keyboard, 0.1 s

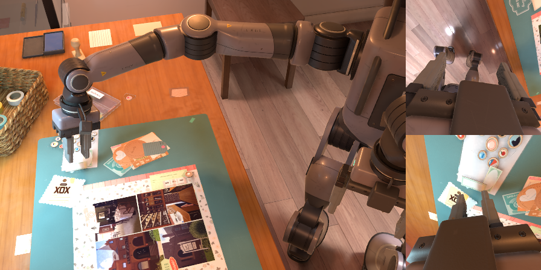R -300 744 635, -15 96 -23, 78 26 56, 29. L 264 561 351, 0 100 0, -90 0 43, 94. Camera 1547, 0 73 68, 100 0 0

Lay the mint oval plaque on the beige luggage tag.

R> d2 f1 w5 k2 e4 l2
